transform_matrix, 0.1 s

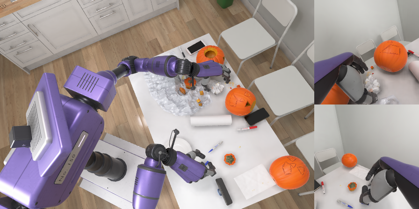R 728 273 194, 32 47 -82, 88 -47 7, 12, tips 29 55 196, 30 110 198, 11 76 130, -17 70 116, -37 68 104. L 624 804 91, 26 1 -97, -71 -67 -20, 111, tips 26 -13 218, 37 -151 219, 7 -151 219, -22 -152 213, -48 -155 191. Camera 754 65 1489, -30 30 -91, 90 40 -17
right matrix: 0.353 0.879 0.320 0.728 0.744 -0.471 0.474 0.273 0.568 0.071 -0.820 0.194; gripper: 0.012; thumb: 0.029 0.055 0.196; index: 0.030 0.110 0.198; middle: 0.011 0.076 0.130; ring: -0.017 0.070 0.116; little: -0.037 0.068 0.104
left matrix: 0.654 -0.711 0.258 0.624 -0.738 -0.674 0.011 0.804 0.166 -0.197 -0.966 0.091; gripper: 0.111; thumb: 0.026 -0.013 0.218; index: 0.037 -0.151 0.219; middle: 0.007 -0.151 0.219; ring: -0.022 -0.152 0.213; little: -0.048 -0.155 0.191

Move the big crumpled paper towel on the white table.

right matrix: 0.353 0.879 0.320 0.728 0.744 -0.471 0.474 0.273 0.568 0.070 -0.820 0.194; index: 0.031 0.109 0.198; middle: 0.010 0.076 0.130; ring: -0.017 0.071 0.116
left matrix: 0.655 -0.709 0.262 0.623 -0.737 -0.676 0.012 0.804 0.169 -0.201 -0.965 0.066; thumb: 0.027 -0.013 0.218
